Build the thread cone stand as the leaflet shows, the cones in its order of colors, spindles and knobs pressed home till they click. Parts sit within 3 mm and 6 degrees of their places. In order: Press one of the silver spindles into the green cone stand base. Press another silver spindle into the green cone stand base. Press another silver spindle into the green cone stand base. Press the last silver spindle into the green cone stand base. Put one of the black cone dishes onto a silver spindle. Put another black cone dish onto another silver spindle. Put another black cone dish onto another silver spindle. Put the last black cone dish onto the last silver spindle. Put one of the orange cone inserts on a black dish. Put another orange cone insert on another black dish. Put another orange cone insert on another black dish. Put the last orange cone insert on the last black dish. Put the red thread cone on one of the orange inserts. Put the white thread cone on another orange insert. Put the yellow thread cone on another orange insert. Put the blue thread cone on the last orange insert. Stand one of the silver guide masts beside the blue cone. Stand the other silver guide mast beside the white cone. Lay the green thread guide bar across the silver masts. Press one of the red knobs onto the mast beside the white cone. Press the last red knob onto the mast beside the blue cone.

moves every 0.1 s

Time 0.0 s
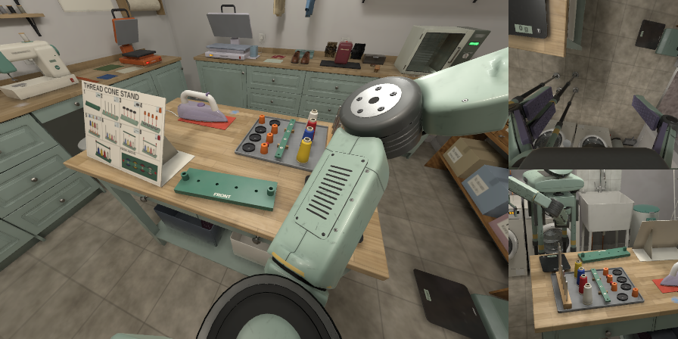C544 R608551258500600500598500481120e547532310 E511544

hold
B500499501
B499495504
B499489509
B498483513
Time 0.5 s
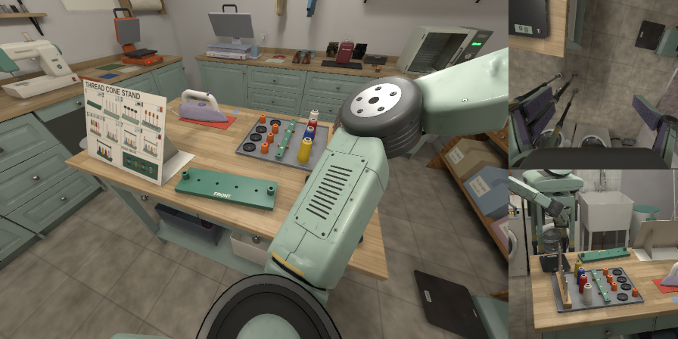C544 R608551258500600500598500481120e547532310 E511544

B498478517
B497474521
B497469525
B497466527
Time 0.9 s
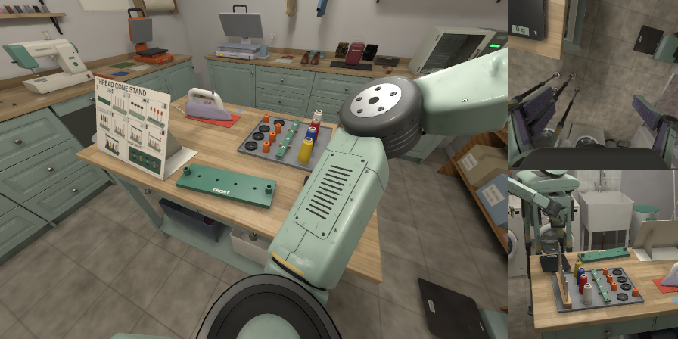C544 R608551258500600500598500481120e547532310 E511544

B497462530
B497459533
B496457534
B496456535
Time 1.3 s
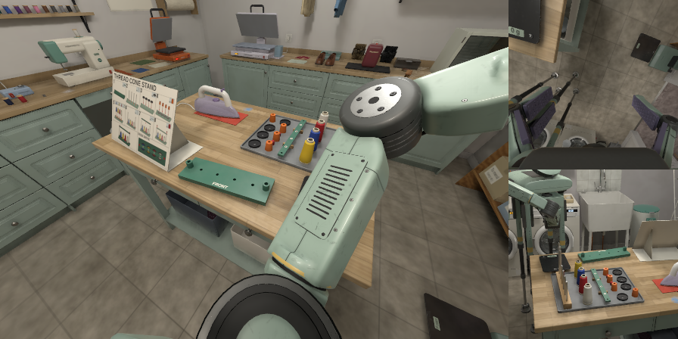C544 R608551258500600500598500481120e547532310 E511544

B496454536
B496455536
B496455536
B497457535
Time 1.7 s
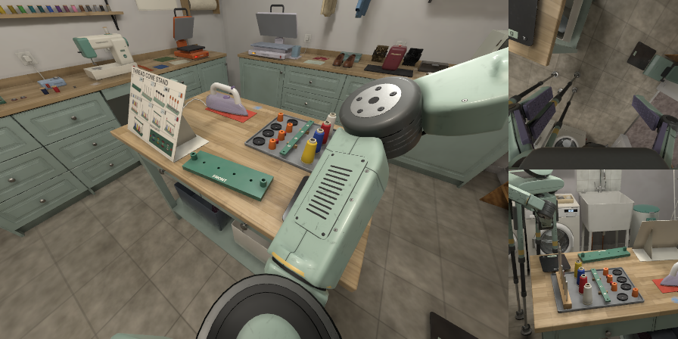C544 R608551258500600500598500481120e547532310 E511544

B497459532
B497461531
B497465528
B497469525
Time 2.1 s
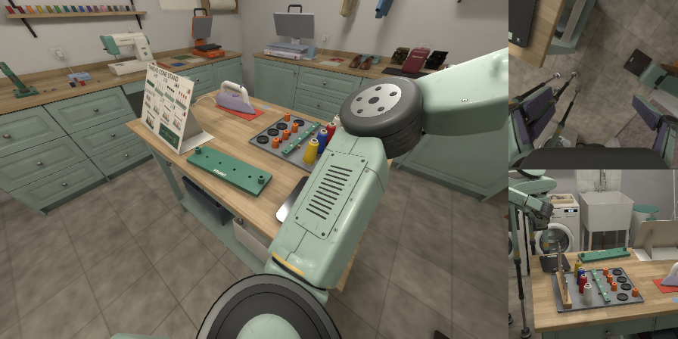C544 R608551258500600500598500481120e547532310 E511544

B497474521
B497478518
B498483514
B499488510
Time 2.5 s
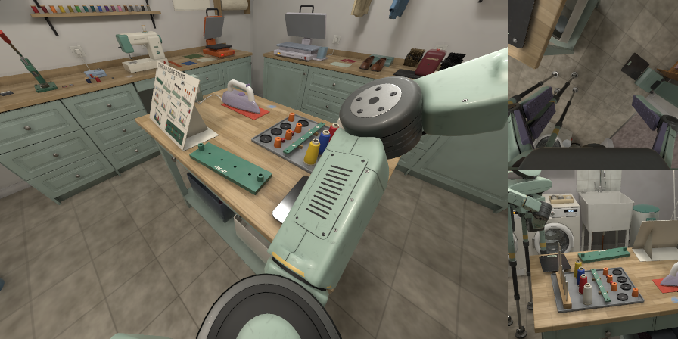C544 R608551258500600500598500481120e547532310 E511544

B500494505
B500496503
B500494505
B500488511
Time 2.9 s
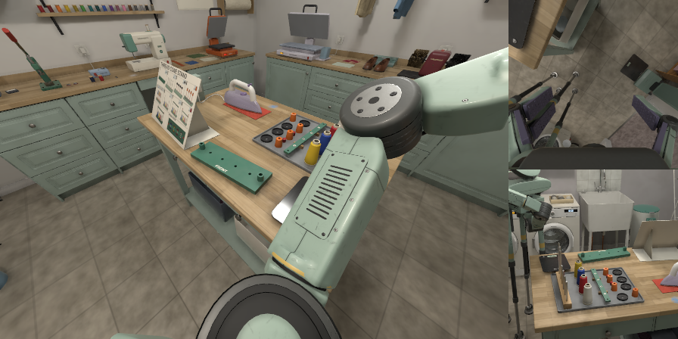C544 R608551258500600500598500481120e547532309 E511544

B501482517
B502475523
B502470528
B503466533
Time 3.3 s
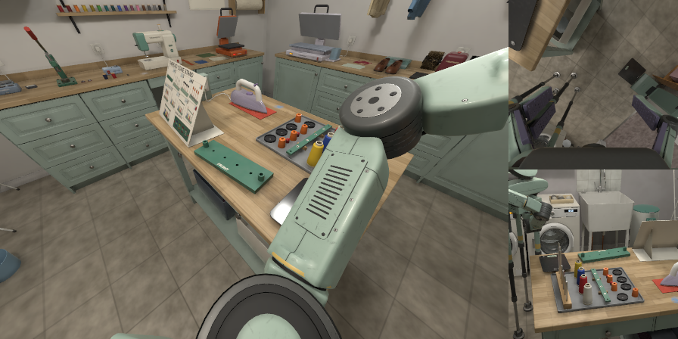C544 R608551258500600500598500481120e547532309 E511544

B503463536
B503460539
B503457541
B504457541
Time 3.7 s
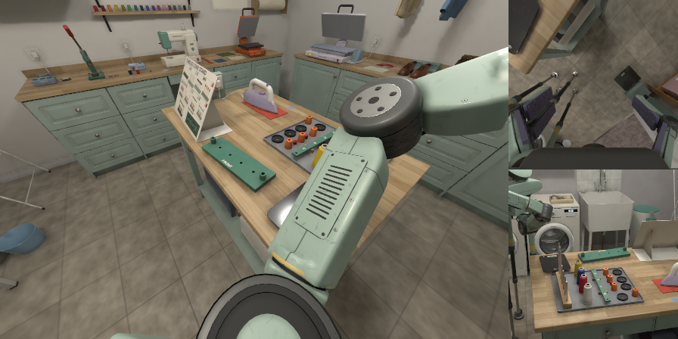C544 R608551258500600500598500481120e547532310 E511544

B504456541
B504457541
B504459539
B503462537
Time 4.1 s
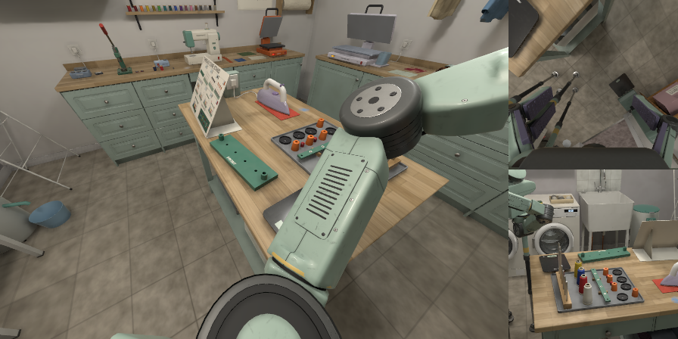C544 R608551258500600500598500481120e547532310 E511544

B503465534
B502470529
B502474525
B501480519
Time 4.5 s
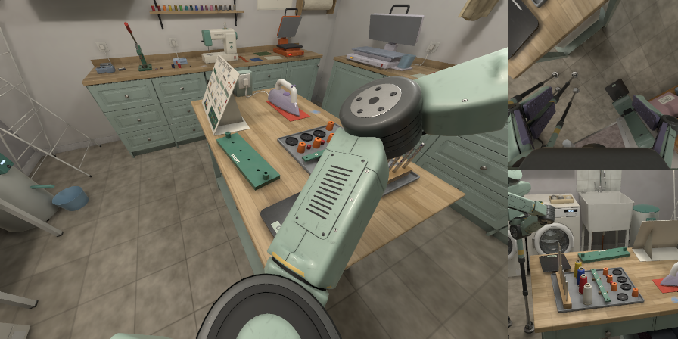C544 R608551258500600500598500481120e547532310 E511544

B501485514
B501491509
hold
B501496504
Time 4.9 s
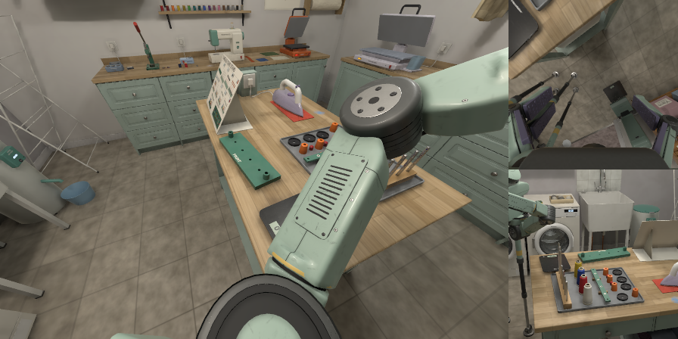C544 R608551258500600500598500481120e547532309 E511544

B502491507
B503484513
B504479517
B506475521
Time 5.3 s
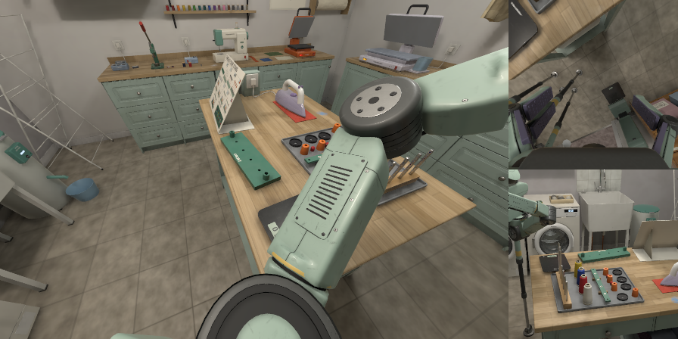C544 R608551258500600500598500481120e547532310 E511544

B507470525
B509466528
B509463531
B510460533
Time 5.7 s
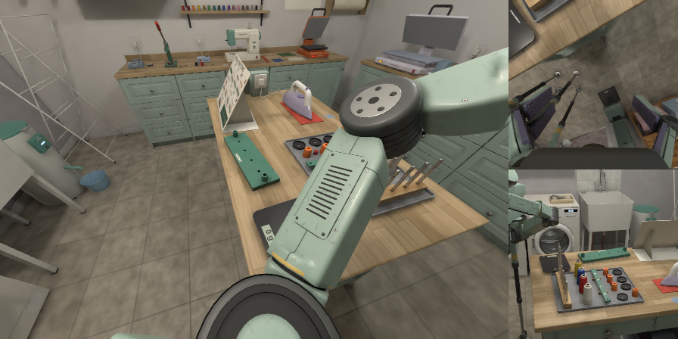C544 R608551258500600500598500481120e547532310 E511544

B510457536
B511457536
B512455538
B512456537
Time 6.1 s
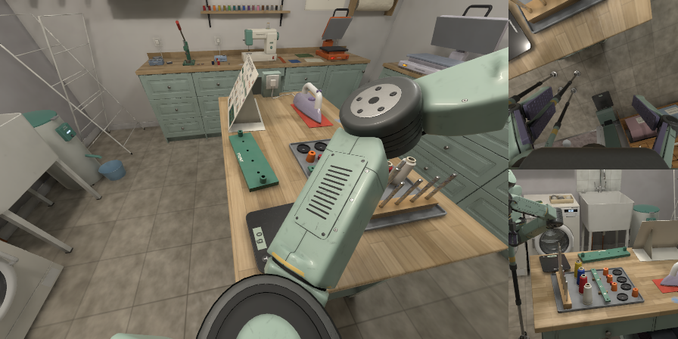C544 R608551258500600500598500481120e547532310 E511544

B511457536
B510458535
B510460534
B509463531
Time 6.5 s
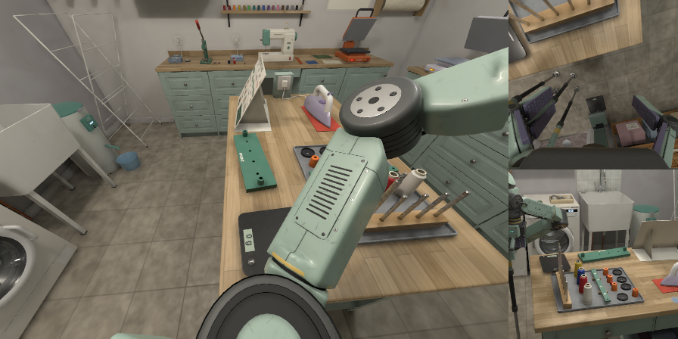C544 R608551258500600500598500481120e547532310 E511544

B509466528
B507470525
B506475521
B504480517
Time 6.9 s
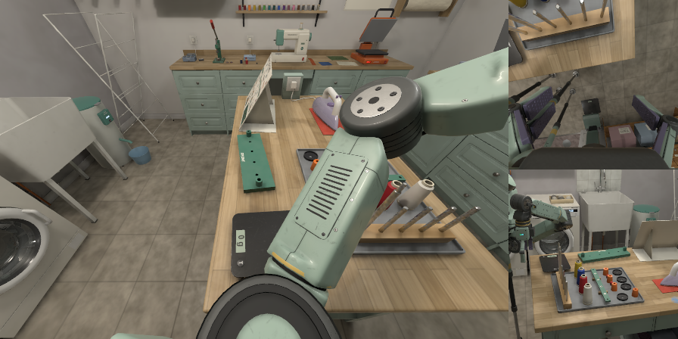C544 R608551258500600500598500481120e547532310 E511544

B503486512
B502491508
hold
hold
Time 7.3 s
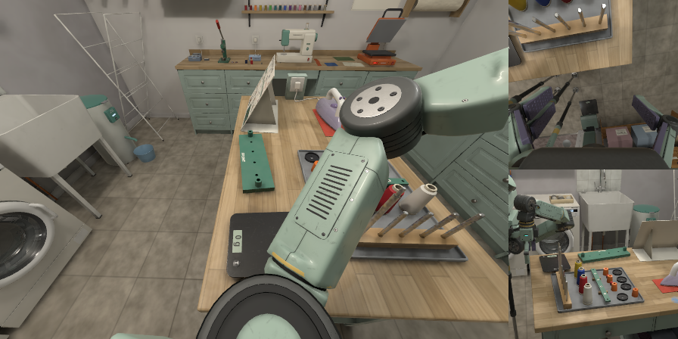C544 R608551258500600500598500481120e547532310 E511544

hold
hold
hold
E497500
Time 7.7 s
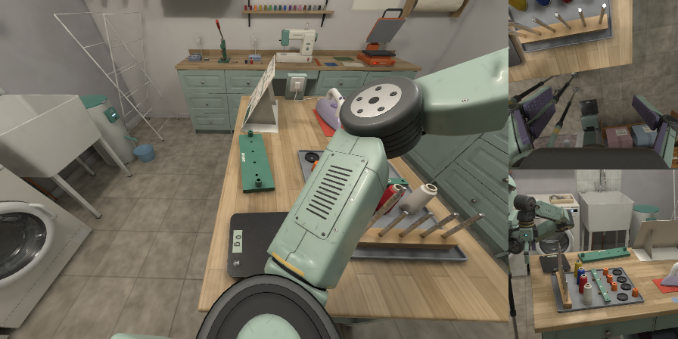C544 R608551258500600500598500481120e547532310 E511544

E479497
E448493
E415489
E392486
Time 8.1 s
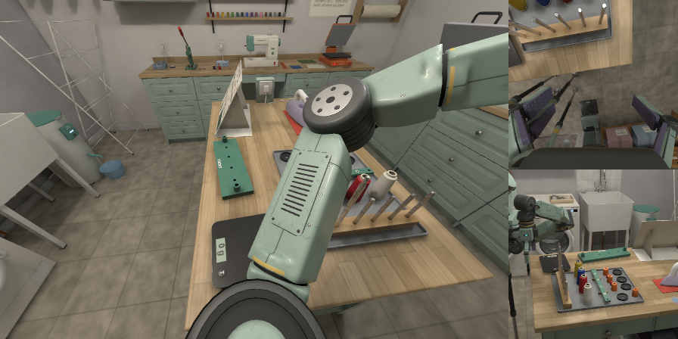C543 R600552281500600500600500502120e529533318 E498543

E389486
E407488
E442493
hold
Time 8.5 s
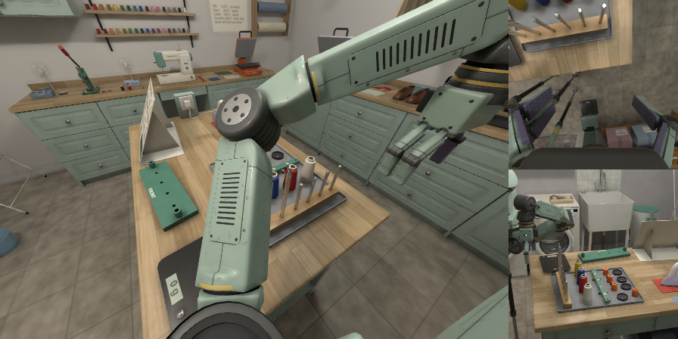C540 R574553313500600500593500538120e495534323 E477540

hold
hold
hold
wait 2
R497506511500499500460
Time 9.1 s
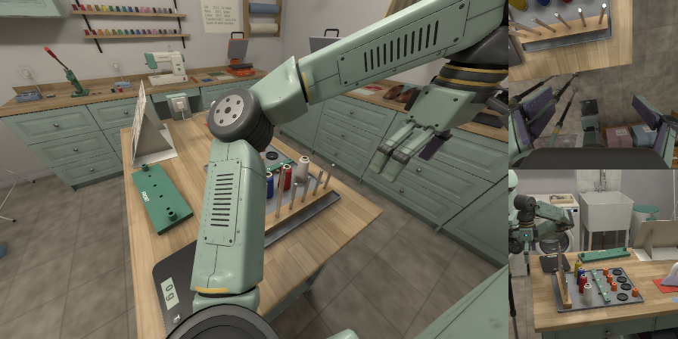C540 R573553315500600500592500539120e493534323 E476540

R493512524500497500460
R489520538500495500460
R487525545500494500460
R486528549500494500460
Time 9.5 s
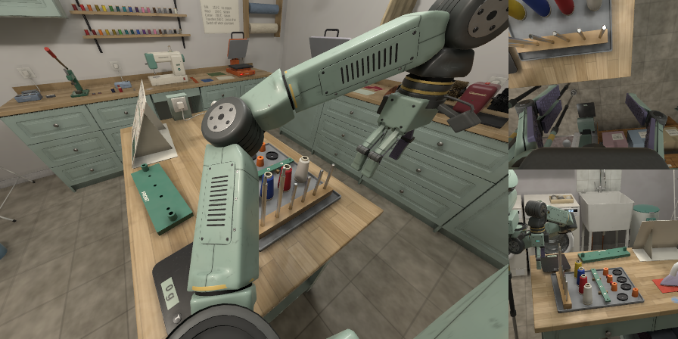C540 R569560328500600500590500545100e488539326 E476540

R486528550500494500460
R486528548501494500460
R487526545501494500460e487504501
R489521537501495500460e490499499
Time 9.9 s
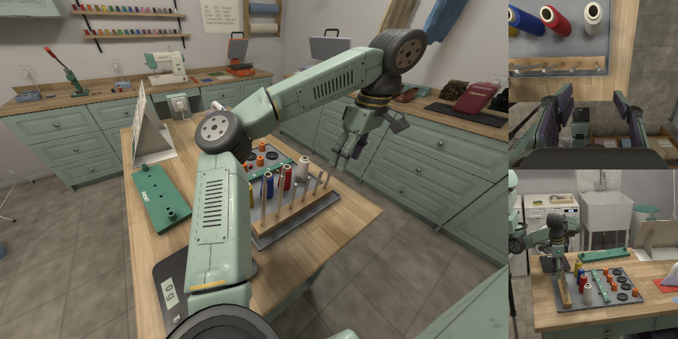C540 R564572348500600499585500552063e483545328 E476540

R492514527501497500465e494500499
R496508514
hold
hold
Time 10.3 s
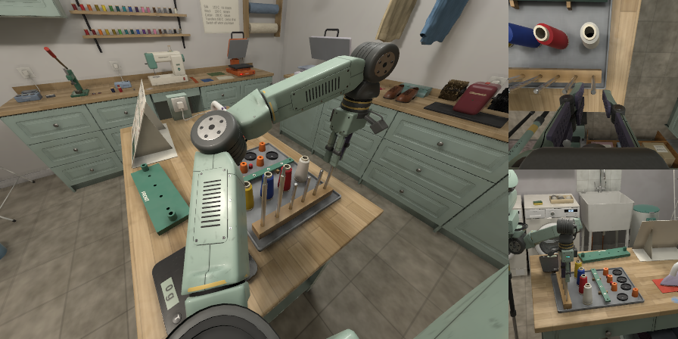C540 R562575355500600500584500554032e481545328 E476540

R500499500500499500500
R500500500
hold
hold
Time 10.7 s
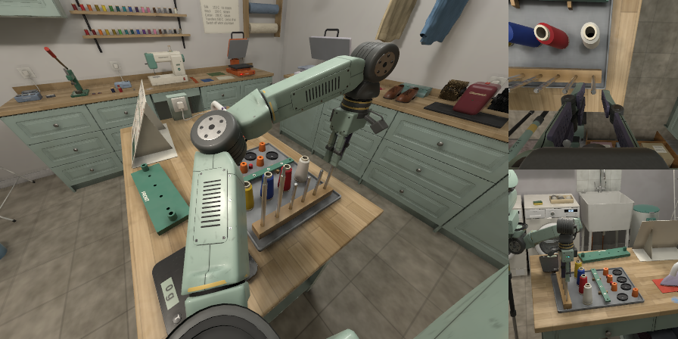C540 R562575355500600500584500555029e481545328 E476540

hold
R501510500
R502521499
R501529500
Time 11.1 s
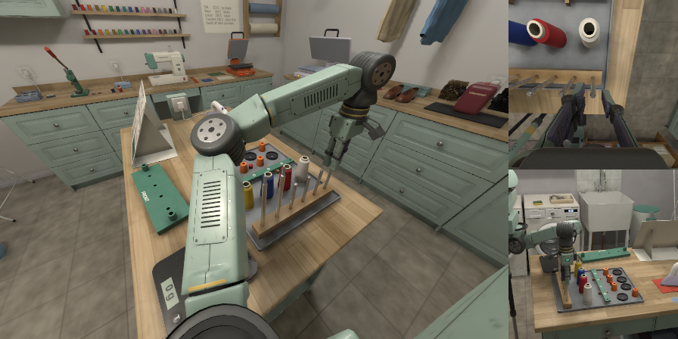C540 R562581355500600500584500555029e481547329 E476540

R501529500
R500527500
R500521500
R500512500
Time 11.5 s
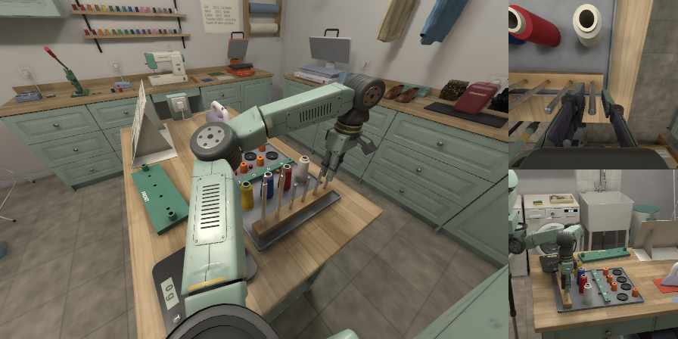C540 R562591355500600500584500555028e479552330 E476540

hold
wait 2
R500500500500500500472
hold
hold
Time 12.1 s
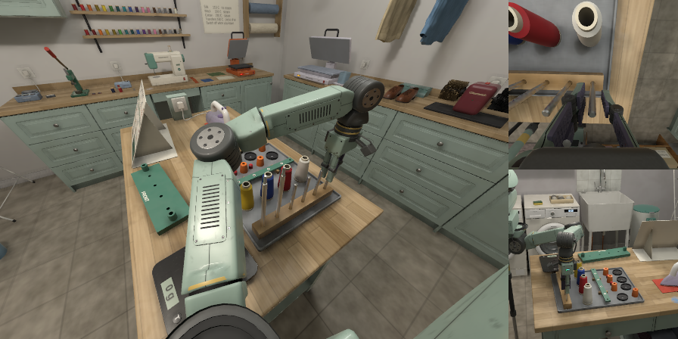C540 R562591355500600500584500555025e478553330 E476540

hold
hold
hold
hold
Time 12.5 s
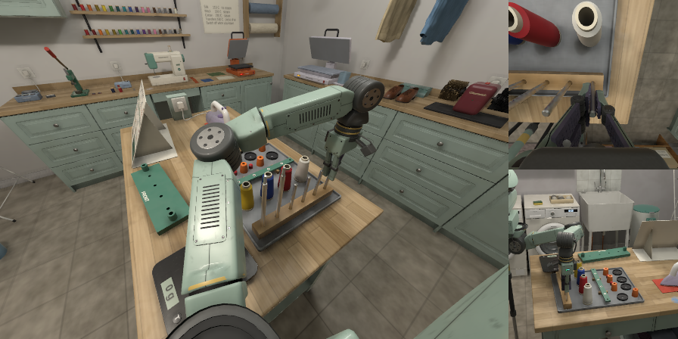C540 R562591355500600500584500555008e478553330 E476540

hold
hold
hold
hold
hold
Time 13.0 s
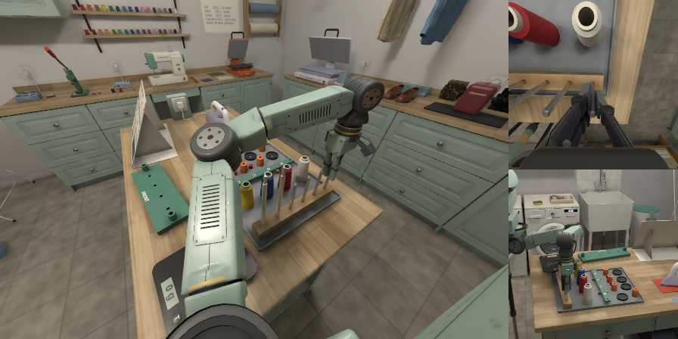C540 R562591355500600500584500555007e478553330 E476540

R500482500
R498463500
R490446501
R478443502
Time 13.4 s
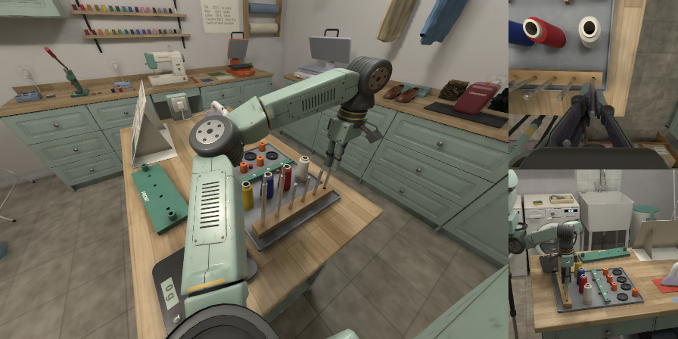C540 R561579355500600500584500555007e479547328 E476540

R460449505
R446462506
R436477508
R432488508
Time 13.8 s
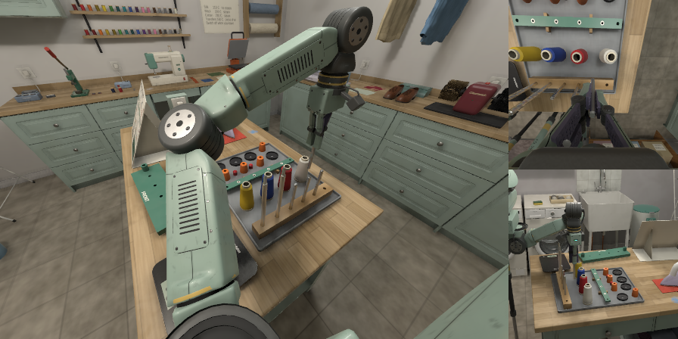C540 R541562358501600500584499555007e467540323 E476540

R430496509e450502481
R429500509e451501477
R430504508e454503475
R430507508e457506474
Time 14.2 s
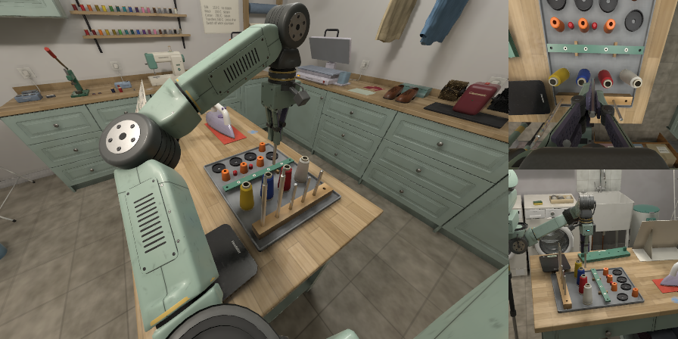C540 R516561361501600500584499555007e447542314 E476540

R429510508e459500468
R429511509e463499467
R432512508e468505472
R432513508e473502472
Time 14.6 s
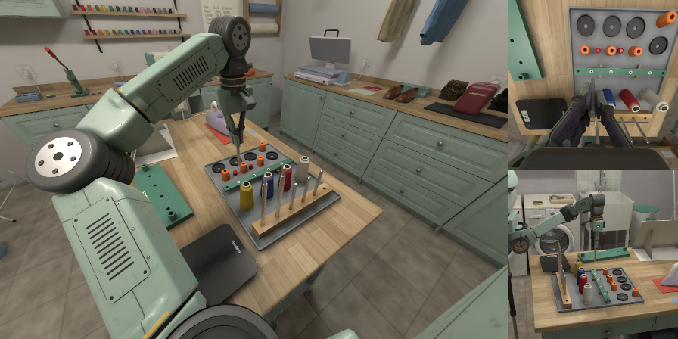C540 R483566366501600500584500555007e431543302 E476540

R431513508e477501473
R430512508e479505476
R431512508
R432513509
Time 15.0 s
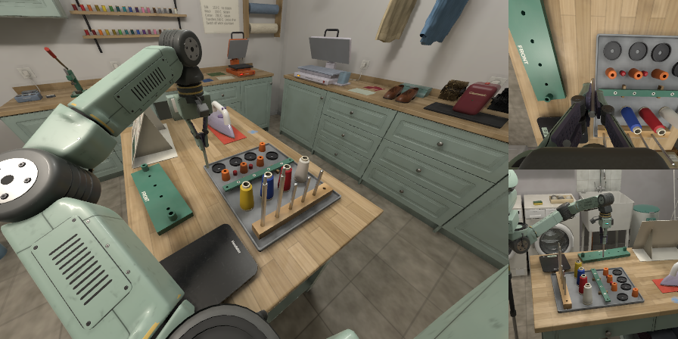C540 R458570369501600500584500555007e422545293 E476540

R432514509e490503486
R432514508e493499488
R431513508e495503494
R432514509e498507501
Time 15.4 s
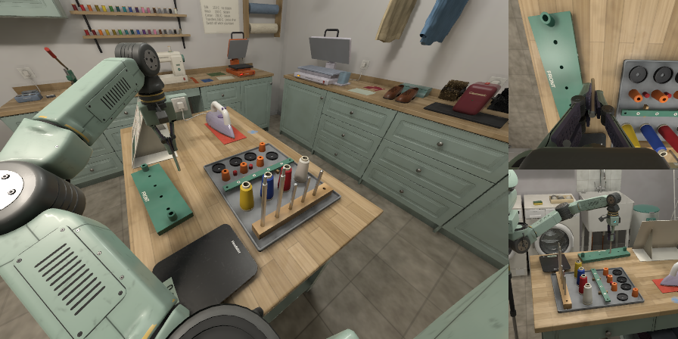C540 R426577373501600500584500555007e419547289 E476540

R432516509e501509507
R435516508
R447516507
R462514506
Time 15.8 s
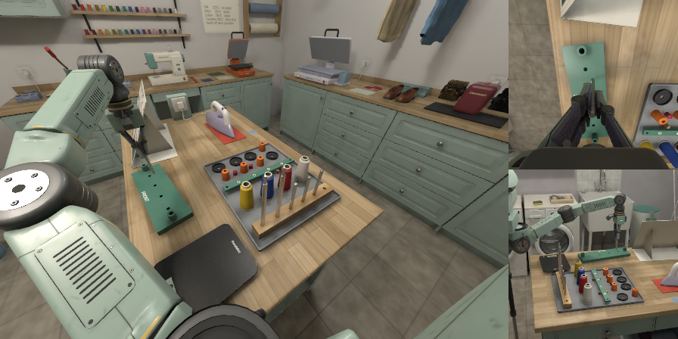C540 R400583376501600499584499555007e420551293 E476540

R481508504
hold
hold
R501499501
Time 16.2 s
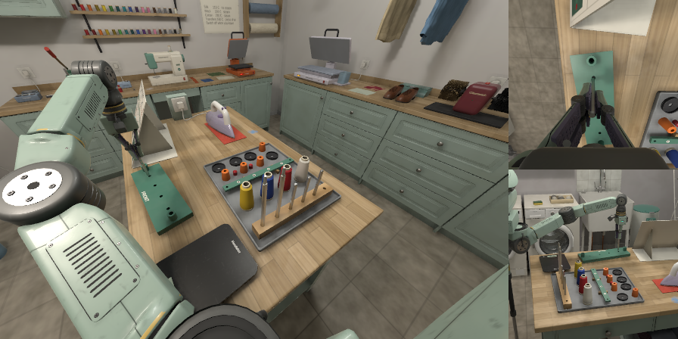C540 R395585377500600500584500555007e421552295 E476540

hold
hold
R501500502
R501501503
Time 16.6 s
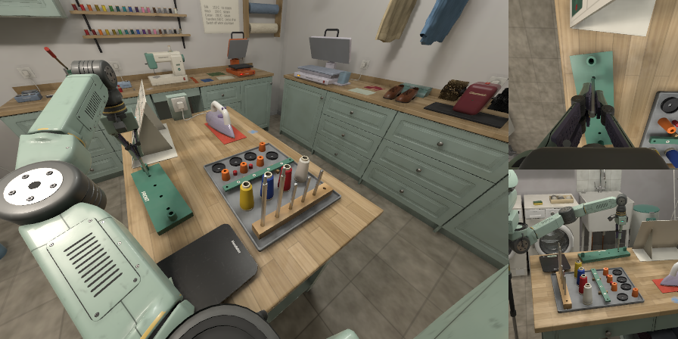C540 R395585377500600500584500555007e421552295 E476540

R500503502
R500504501
R500506500
R500507500
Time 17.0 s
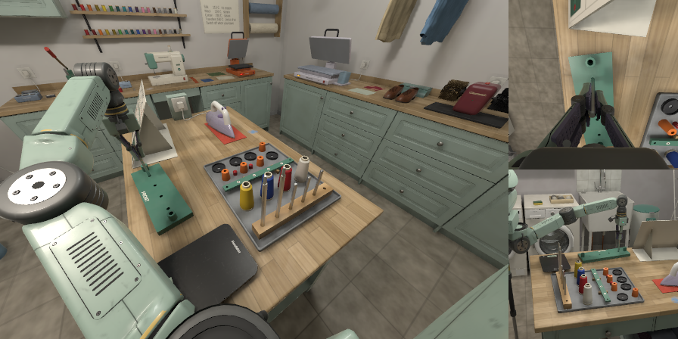C540 R395587378500600500584500555007e421553296 E476540

R500508500
R500509500
R500510500
R500510500
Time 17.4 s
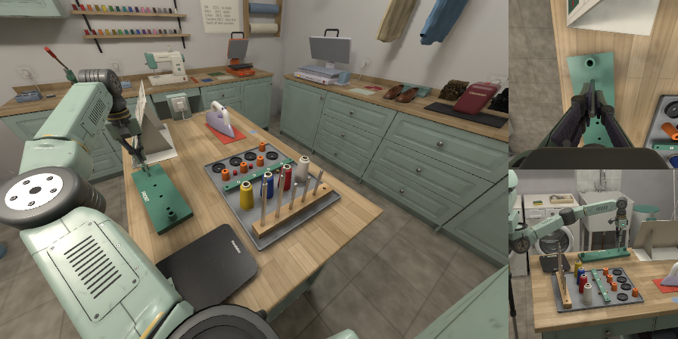C540 R395591378500600500584500555007e420555295 E476540

R500509500
R500510500
hold
hold
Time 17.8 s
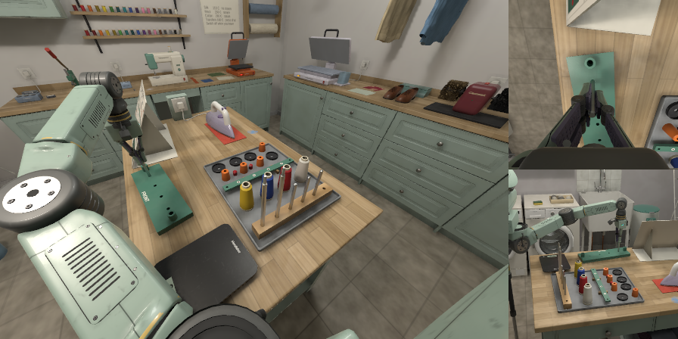C540 R395592378500600500584500555006e419555294 E476540

R500504501
R500499501
R500498500
hold
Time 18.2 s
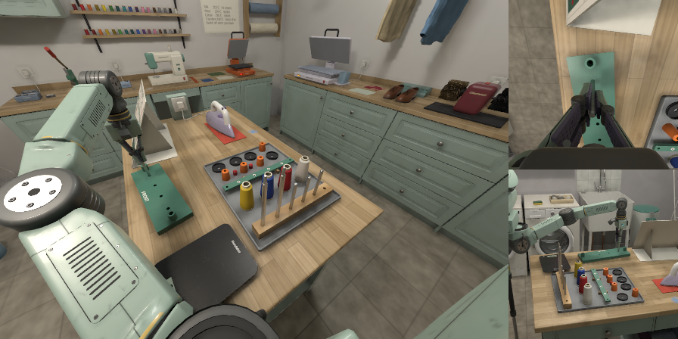C540 R395591378500600500584500555006e419555294 E476540

hold
R501498500500500500518
hold
hold
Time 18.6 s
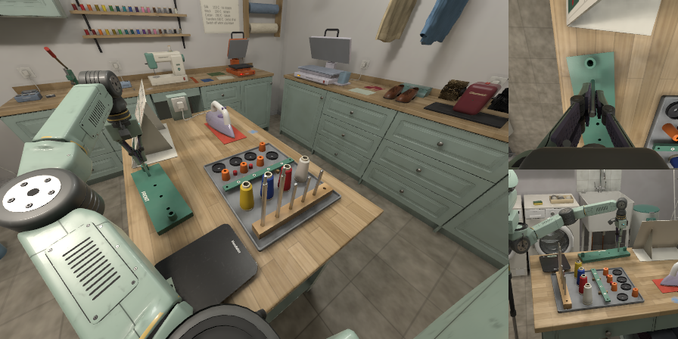C540 R395591378500600500584500555011e419555294 E476540

hold
hold
hold
hold
hold
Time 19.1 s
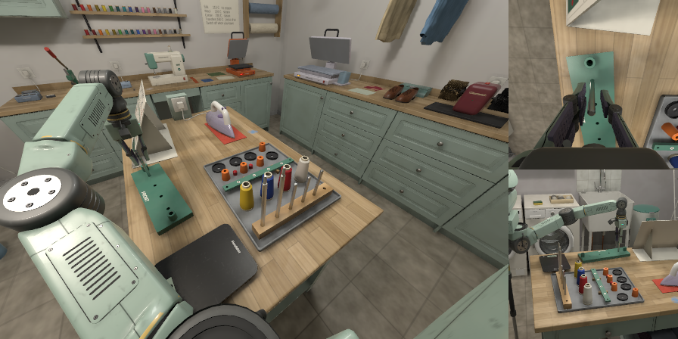C540 R395591378500600500584500555025e419555294 E476540

R499484500500500500504
R500465500
R504447498500501500500
R510444495
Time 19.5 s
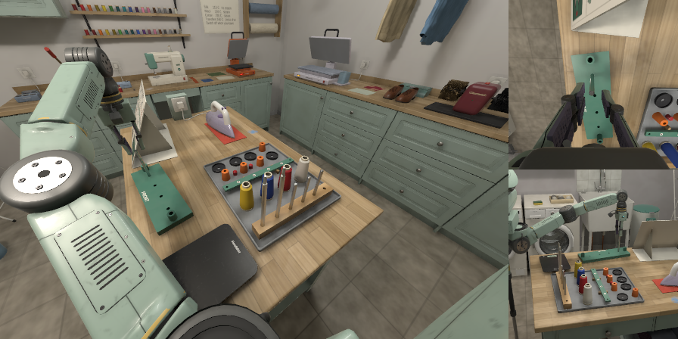C540 R396575377500600500584500554029e424549298 E476540

R523453486500502500500
R537469477500504500500
R548487470500506500500
R557498470500506500500
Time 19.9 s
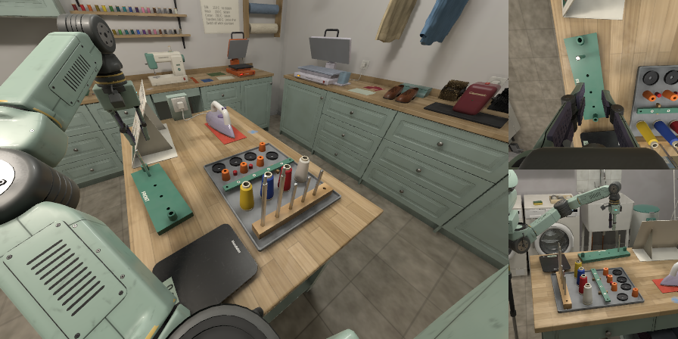C540 R412564368499600501587500549029e421541288 E476540

R563504475499506499500
R566505481499506499500
R568505488499506499500
R569505491499506499500
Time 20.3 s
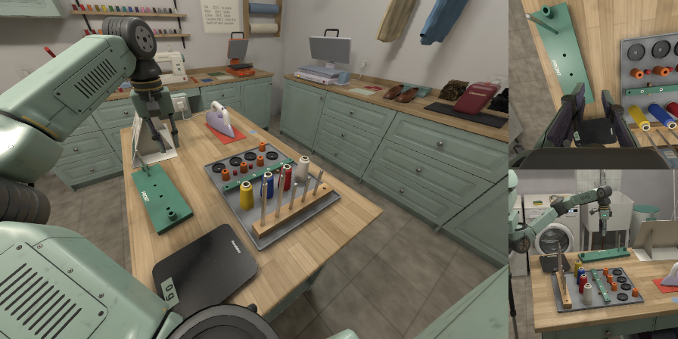C540 R439566360499600501591501542029e417541280 E476540

R570505493499506498500
R571505493499507498500
R570505494500507499500
R570505494500506499500
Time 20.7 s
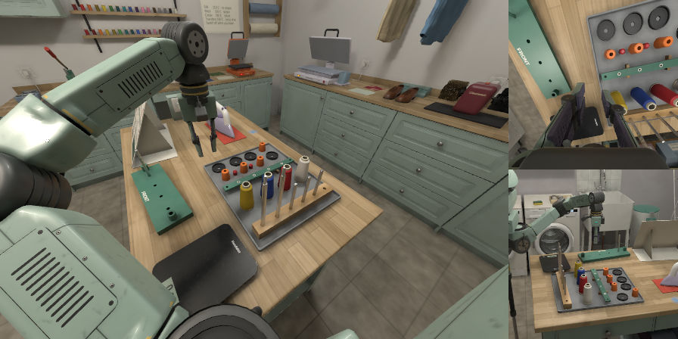C540 R467568357499600500594501533029e421539285 E476540

R569505493
R569505493e522489522
R570505493
R570505493e528500534
